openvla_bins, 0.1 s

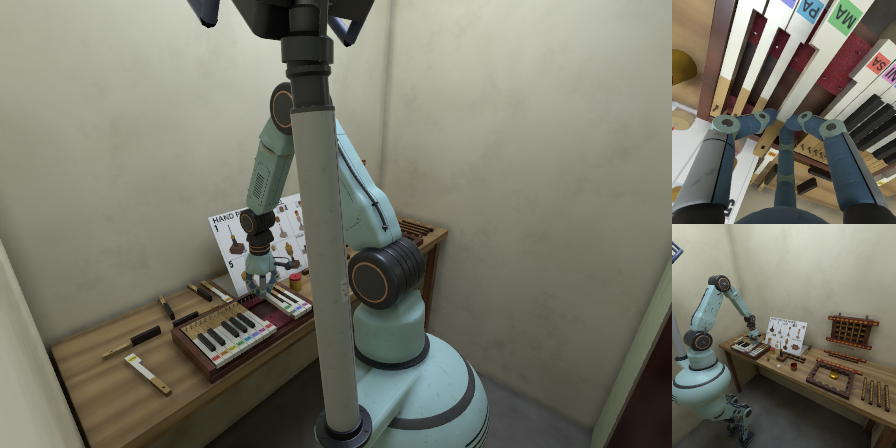R -227 214 996, -4 91 42, -67 29 -69, 6, tips 0 -17 146, 5 7 143, -5 6 144. Base. Camera 649, 1 -93 -37

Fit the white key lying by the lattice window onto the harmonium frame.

128 129 128 128 128 128 31 128 128 128 128 128 128 128 128 128 128 128 128
